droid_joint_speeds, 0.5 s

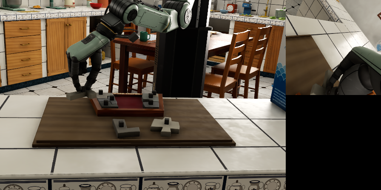R joints 44 27 75 -22 -71 24, 511 -510 1013, -13 -5 -99, 35 -94 0, 1, tips 19 42 149, 21 70 151, 8 54 76, -13 52 68. Torso joints 843. Base. Camera 1538 -542 1325, -93 20 -31, 19 98 6

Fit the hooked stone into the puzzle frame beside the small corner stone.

[0.19, -0.17, 0.27, 0.92, 0.10, -1.48, 1.00, 0.000, 0.000, 0.000, 0.000, 0.000, 0.000, 0.000, 0.000, 0.000, 0.000, 0.000, 0.000, 0.000, 0.000, 0.000, 0.000]
